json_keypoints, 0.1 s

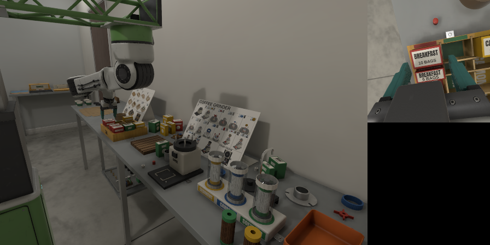R 421 677 113, 1 36 -93, 100 -1 0, 74. Base. Camera 23 -685 483, 59 75 -30, 79 -62 1
{"arm": {"points": [420.4, 634.3, 225.2, 374.4, 677.7, 113.0, 468.2, 676.6, 113.3]}, "base": [0.0, 0.0, 0.000]}

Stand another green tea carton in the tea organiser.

{"arm": {"points": [438.6, 575.5, 238.9, 402.7, 619.7, 126.6, 478.6, 616.8, 126.9]}, "base": [0.1, 0.0, 0.000]}
